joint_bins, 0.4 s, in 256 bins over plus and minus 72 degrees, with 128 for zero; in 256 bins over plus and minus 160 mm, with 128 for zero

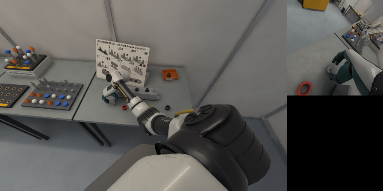R joints 28 7 73 37 -83 -59, 543 -194 865, -1 -1 -100, 53 85 -1, 35, tips 15 22 124, 24 71 125, 6 72 125, -10 40 66, -22 39 60. Torso joints 444. Base. Head -41 53. Camera 48 -53 1539, 45 -40 -80, -66 -75 0

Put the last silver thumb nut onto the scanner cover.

128 128 127 128 129 127 91 128 128 128 128 128 128 128 128 128 128 128 128 128 128 128 128 128 128 128 128 128
